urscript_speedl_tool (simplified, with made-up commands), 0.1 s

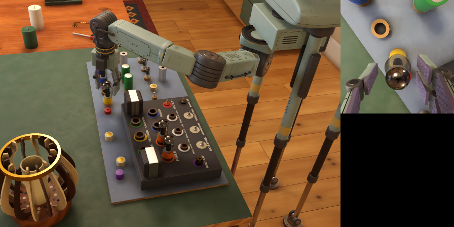R -173 861 1143, 0 100 0, 96 0 -27, 57. Base. Camera 952, 4 65 76, 100 -6 0

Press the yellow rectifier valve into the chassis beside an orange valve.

speedl(in_tool([0.004, -0.002, 0.032, 0.00, 0.00, 0.00]), a=5)
rq_move(134)
set_base([0.000, 0.000, 0.00])
